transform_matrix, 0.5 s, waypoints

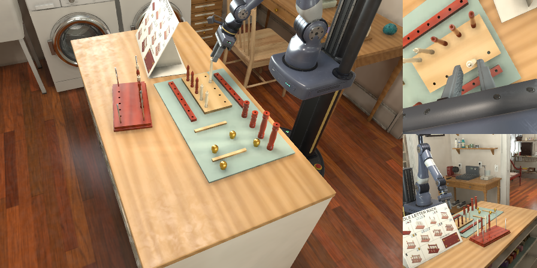R 460 -93 155, 37 -10 -92, -25 -97 1, 27. Base. Camera 1029 966 891, -32 -63 -71, -91 41 4
matrix: 0.894 -0.248 0.373 0.460 -0.226 -0.969 -0.103 -0.093 0.387 0.007 -0.922 0.155; gripper: 0.027
base: 0.000 0.000 0.000

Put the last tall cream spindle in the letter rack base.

matrix: 0.894 -0.248 0.374 0.476 -0.226 -0.969 -0.103 -0.098 0.388 0.008 -0.922 0.119
